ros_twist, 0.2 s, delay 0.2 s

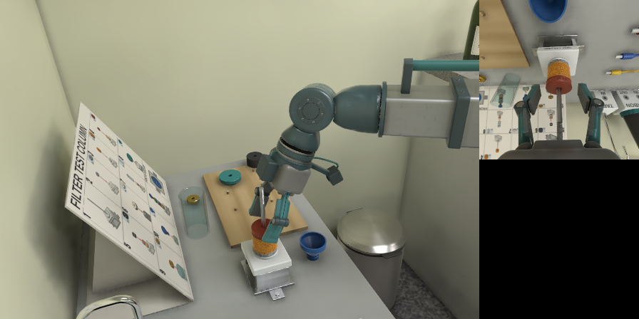R 385 596 127, 0 42 -91, -100 0 0, 66. Camera -158 760 600, 84 -20 -51, -28 -96 -8

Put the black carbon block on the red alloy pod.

twist: {linear: {x: 0.051, y: -0.113, z: 0.096}, angular: {x: -0.12, y: 0.01, z: 0.00}}
gripper: {position: 0.066}
